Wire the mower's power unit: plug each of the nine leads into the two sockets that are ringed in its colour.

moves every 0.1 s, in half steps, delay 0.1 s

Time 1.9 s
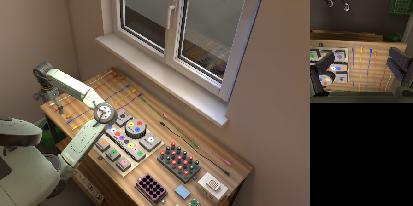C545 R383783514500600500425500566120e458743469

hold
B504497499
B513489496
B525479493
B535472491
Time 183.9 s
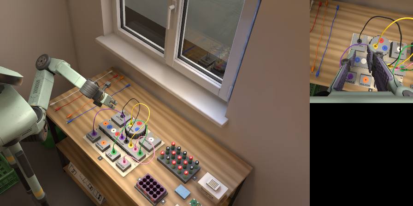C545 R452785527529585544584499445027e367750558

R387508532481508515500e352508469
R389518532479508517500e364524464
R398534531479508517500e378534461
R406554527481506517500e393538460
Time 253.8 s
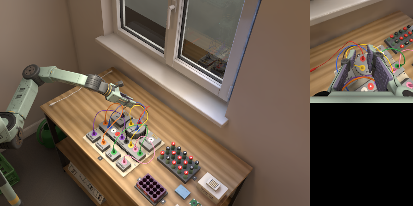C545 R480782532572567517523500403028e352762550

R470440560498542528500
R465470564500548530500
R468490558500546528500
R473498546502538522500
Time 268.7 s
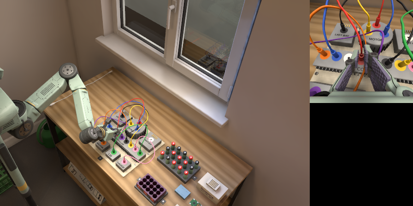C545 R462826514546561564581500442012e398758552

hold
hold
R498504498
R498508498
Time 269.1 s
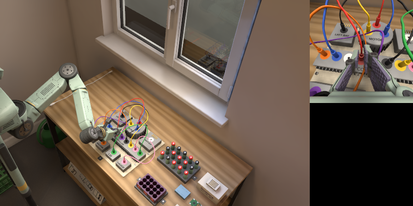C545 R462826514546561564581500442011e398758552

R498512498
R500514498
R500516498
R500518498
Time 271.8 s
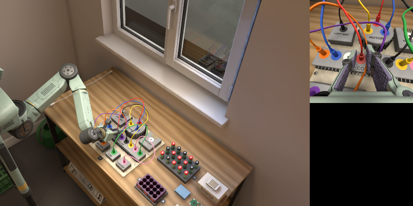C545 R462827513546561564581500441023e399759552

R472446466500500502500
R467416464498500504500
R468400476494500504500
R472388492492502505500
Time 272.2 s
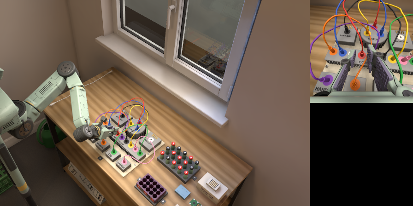C545 R455811507546563562581500441028e396751551

R473384508489502507500
R462396527487502511500
R445408544485502513500
R426442559485502513500e378496547
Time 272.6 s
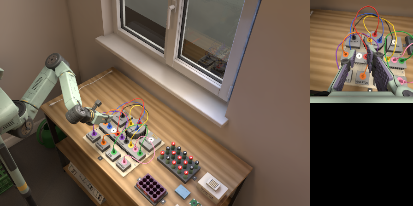C545 R449791510543571556579500439028e384745555

R411470568485502513500e358510548
R405490571485502513500e343516537
R403502573485502513500e334526528
R403512571485502513500e335530510
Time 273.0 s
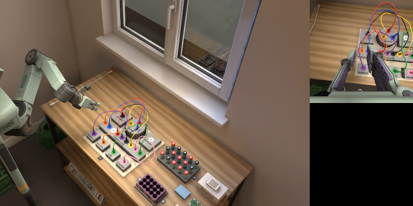C545 R430785524537580547578500437028e355747565

R405522571483504515500e332536494
R407534570483504515500e345546481
R409544566483502515500e358548470
R415550562485502515500e376548463
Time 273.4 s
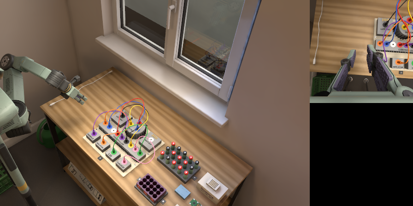C545 R409790539530589535576500435028e320756564

R415554564485502515500e392564462
R415554562485502515500e410574464
R413556564483504515500e415566454
R417554562485504515500e424528444
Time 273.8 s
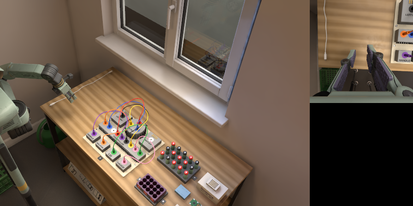C545 R391802553521595523575500433028e296770556

R415554562487502515500e436520445
R415554562487502515500e453530457
R415556562485504515500e459512457
R417558562485504515500e465488459
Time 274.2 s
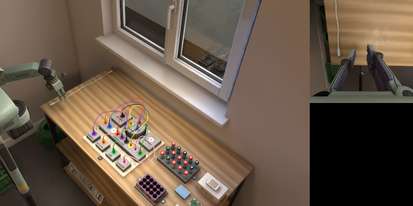C545 R372814566511599511573499431028e281778545

R420558560487502515500
R432562549491502513500
R451564537493502510500
R472556522496502506500
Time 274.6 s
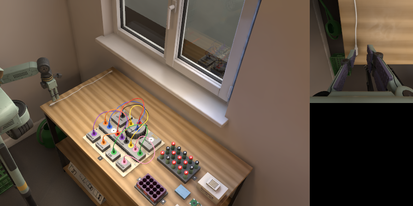C545 R356828578502600501571499430028e275779538

R489544509
R498524502
hold
R500500500
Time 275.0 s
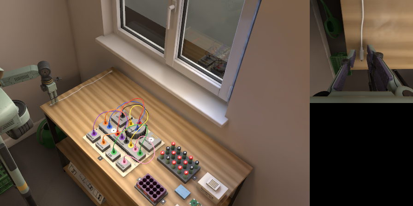C545 R354835580501600500571499429028e274783537

hold
hold
hold
R500510498500498500494
R500520498
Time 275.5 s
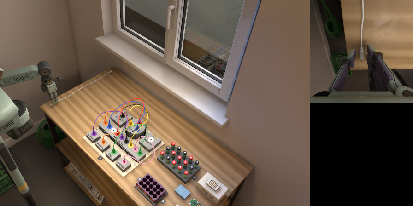C545 R354836580500600500571500430027e274783537

R500524498
R500522500
R500516500500498500500
R500510500
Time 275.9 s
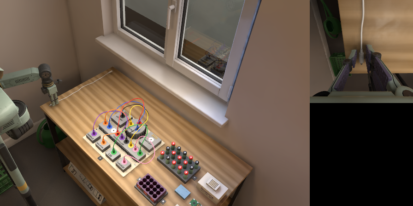C545 R354840580500600500572500430022e274785537

R500506500
hold
hold
R500500500500500500488
hold
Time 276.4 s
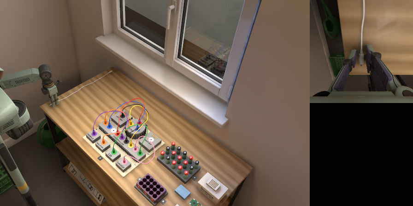C545 R354841580500600500572500431022e274786537

hold
hold
hold
hold
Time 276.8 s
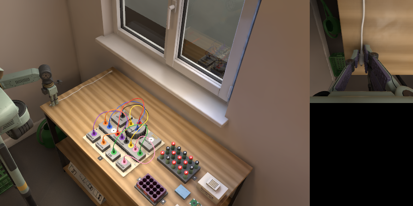C545 R354842580500600500572500431012e274786537

R512470503502500500500
R529438508502500498500
R557426510506500494500
R580430510509500491500
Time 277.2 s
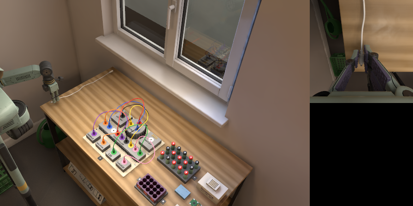C545 R358833581501600502572500431012e276782539

R596440507511502489500
R604446507513500489500e558482554
R608450506513500487500
R610448506513500487500
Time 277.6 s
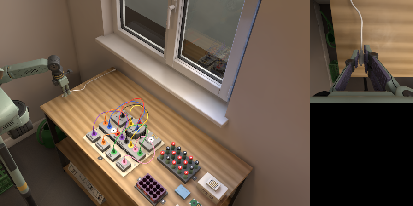C545 R379820582509599510572500431012e286777550

R606450506513500487500
R606450506513500485500
R606450506513500485500
R608450506515500487500
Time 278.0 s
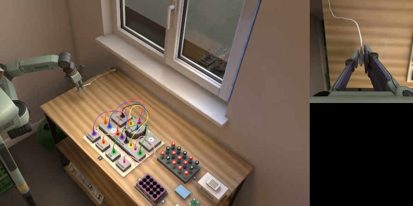C545 R405808584520596520572500431012e305769562

R608450506515500487500
R604452505513500487500
R604450505513500487500
R608450506513500485500
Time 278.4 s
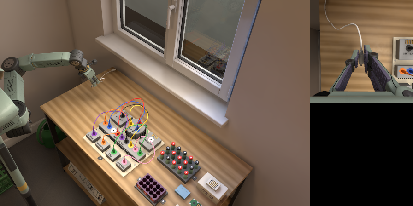C545 R425799585527592528572500431012e318764566

R608450506515500485500
R604452501515500487500
R603456485513502487500
R599466465513500487500
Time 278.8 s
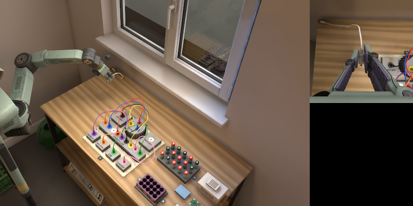C545 R448788585535586537572500431012e337757568

R589478438513500489500
R574490415511500491500e569482491
R563498400509500491500e567486489
R560502396509500491500e571492487
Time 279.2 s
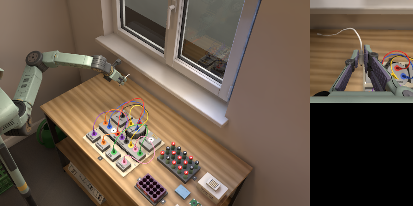C545 R467784570541580544572500431012e354752567

R558502396509502493500e583512488
R558502392507502492500e592512480
R558504392507500492500
R558502394507500492500
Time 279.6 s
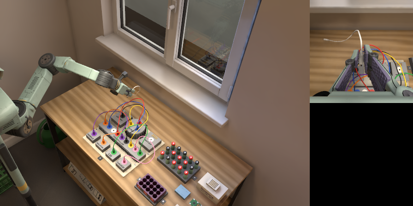C545 R481784544547574548572500431012e376752562

R558502394507500492500
R558502396507500492500
R558504394507500492500
R555510398507502492500
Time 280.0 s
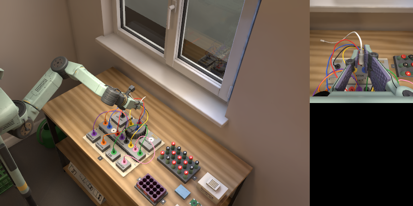C545 R492785524550569552572500431012e391749553

R553532406509502493500
R546558415509500493500
R532588440506500494500
R521608465504502494500
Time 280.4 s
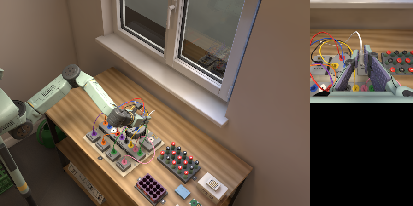C545 R503797504553563556572500431012e411753537

R515616489
R516614501500500498500e522550496
R527586522e512534499
R539558541e506526502
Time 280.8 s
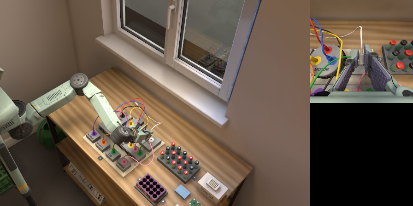C545 R507818503555561557572500431012e416761536

R539530543
R530512532
R515502517
hold
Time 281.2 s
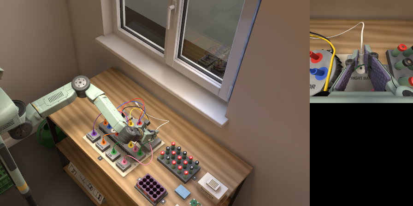C545 R514824511554562557572500431012e417766536

hold
R500500500
hold
hold
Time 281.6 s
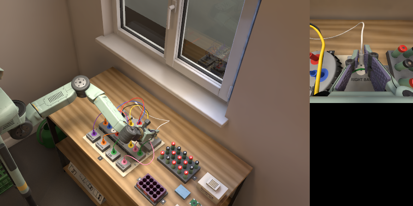C545 R514824511555562557572500431012e416766537

hold
hold
hold
hold
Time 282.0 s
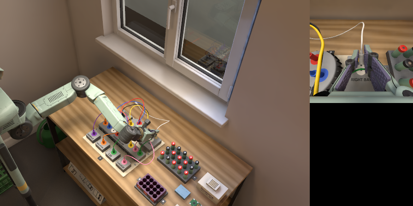C545 R514824511555562557572500431012e416766537

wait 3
R500508498
R498518496
R496518496
R496510496
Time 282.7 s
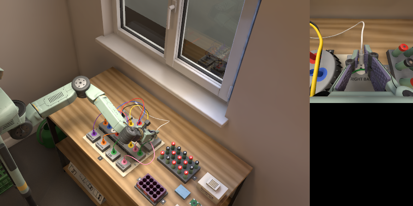C545 R514825511555562557572500431012e417767536

R494506496
R494506494
R492506493
R493504491
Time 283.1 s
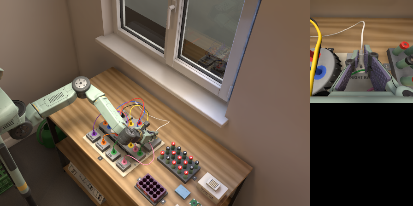C545 R513826510555561557572500431012e417767536

R491500491
R489500487
R487502487500500502497
R487502487
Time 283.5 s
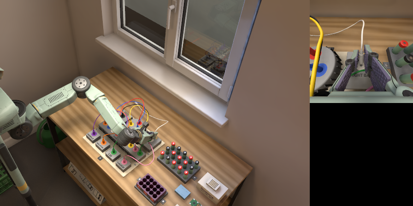C545 R512826509555561557572499431012e417767536

R489504487
R489506487
hold
hold
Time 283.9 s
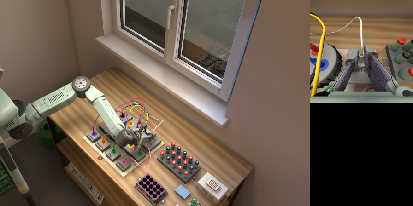C545 R510826506555561557572500431012e417767536

hold
hold
hold
R498506498498500502494
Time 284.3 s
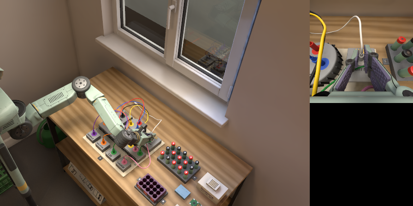C545 R510826506555561557572500431012e417767536

R498506498498500502494
R498506498500500502494
hold
hold
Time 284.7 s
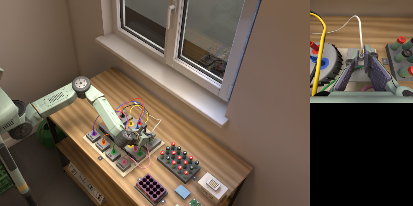C545 R510826506555560558572500431011e417767536

R498510500
R498514500
R498518500
R500520500
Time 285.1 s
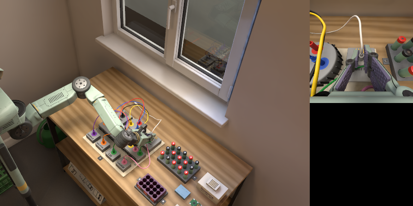C545 R510826506555560558572500431011e417767536

R500524500
R500526500
R500526500
R500522500496502504500
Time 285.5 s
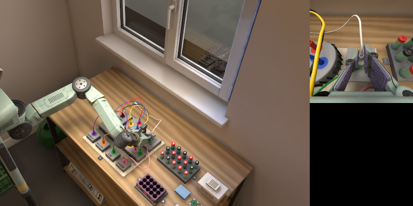C545 R510828506555560558572500431011e418768536

R498508500
R498500500
R498498498
hold
